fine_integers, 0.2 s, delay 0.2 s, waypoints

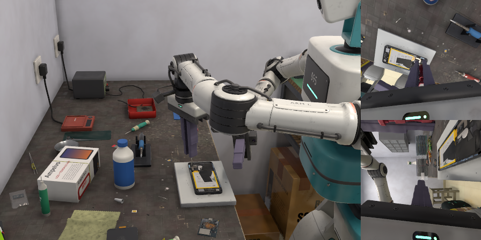R 313 -11 86, 16 99 -6, -17 -3 -99, 0. L 441 -92 77, -8 -7 -99, 62 -79 0, 11. Base. Camera 432 973 646, 3 -91 -41, -100 -4 1
31341,-1134,8629,-16055,2565,17,0,44078,-9214,7737,29320,10123,-1478,1122,0,0,0

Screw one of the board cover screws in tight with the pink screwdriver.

31310,-1119,8637,-16050,2564,18,49,43945,-9147,7736,25784,16943,-1391,0,1,5,-4
